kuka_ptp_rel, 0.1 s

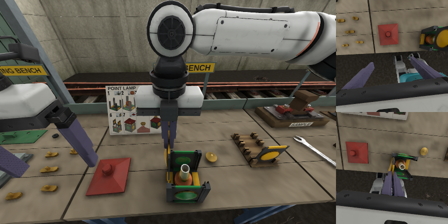R joints 116 23 -90 107 116 -93 94, 356 -46 279, 0 0 -100, -16 -99 0, 3. L joints 123 53 -87 124 124 -103 75, 310 199 316, 0 0 -100, 0 -100 0, 128. Torso joints 381. Base. Head -9 37. Camera 156 -13 544, 79 -12 -61, -15 -99 0

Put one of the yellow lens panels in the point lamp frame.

R: PTP_REL {A1 -0.21, A2 0.00, A3 -0.19, A4 0.29, A5 -0.34, A6 0.23, A7 0.17}
R: GRIP(0.4)
